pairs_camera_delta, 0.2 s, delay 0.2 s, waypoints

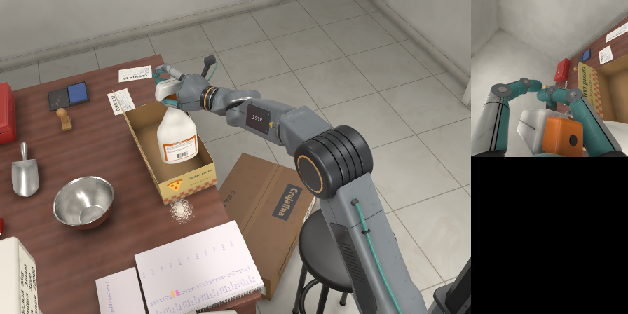R -191 -184 1128, -83 -31 46, 15 68 72, 9, tips 0 -23 142, -6 -10 133, 0 4 140. Camera 1085, -6 -66 -75

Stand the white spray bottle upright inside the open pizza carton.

position x=-37 y=-43 z=+43 rotation rx=-1.0 ry=+3.8 rz=-0.4 grip=+11 thumb thumb_x=+0 thumb_y=+0 thumb_z=-1 index index_x=-7 index_y=+3 index_z=-2 middle middle_x=+16 middle_y=-12 middle_z=-12
